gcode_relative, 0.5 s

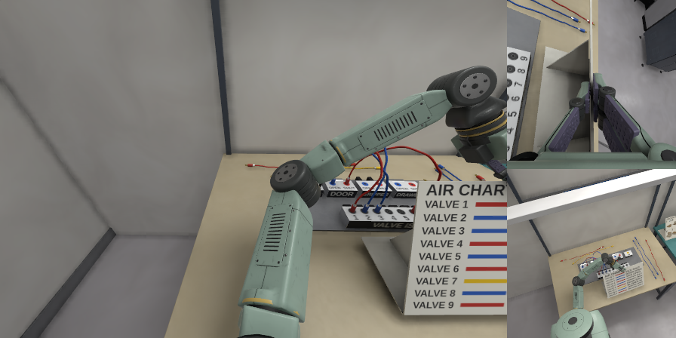R 534 -535 281, -37 -63 -69, -87 -2 49, 3. Base. Camera 244 3 518, 82 2 -57, 3 -100 0

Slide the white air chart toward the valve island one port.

G91 G1 X-1.8 Y112.1 Z-1.0 A-0.1 B0.0 C0.3 S0.0
